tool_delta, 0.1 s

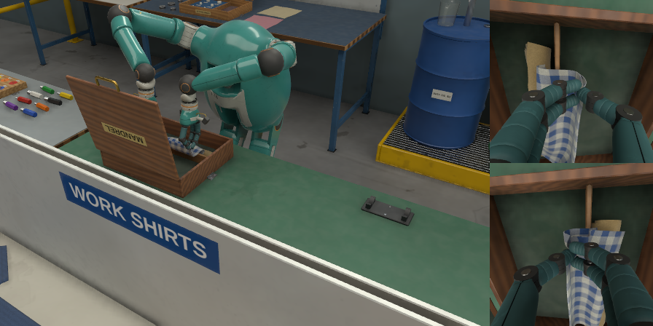R -394 894 1576, -6 99 -9, 53 11 84, 0, tips 0 -4 144, 12 5 144, -12 5 146. L -217 895 1468, -5 100 -8, -54 -10 -84, 0, tips 0 15 143, 12 5 143, -12 4 145. Base. Camera 983, -1 56 83, 100 2 0

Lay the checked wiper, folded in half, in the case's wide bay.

R500483519500500500500t500524484i500484491m500478488 L500517519500500500500t500479490i500513491m500517490 B500500500
